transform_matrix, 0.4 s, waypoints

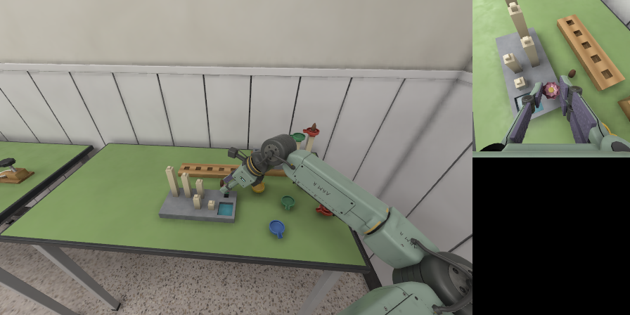R 696 -22 79, 33 52 -79, 84 -54 0, 29. Base. Camera 243 -8 530, 80 -8 -59, -9 -100 0
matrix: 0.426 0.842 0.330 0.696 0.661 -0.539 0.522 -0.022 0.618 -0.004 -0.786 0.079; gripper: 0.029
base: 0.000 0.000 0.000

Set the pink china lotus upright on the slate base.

matrix: 0.423 0.841 0.336 0.697 0.658 -0.540 0.524 -0.020 0.622 -0.001 -0.783 0.070; gripper: 0.023
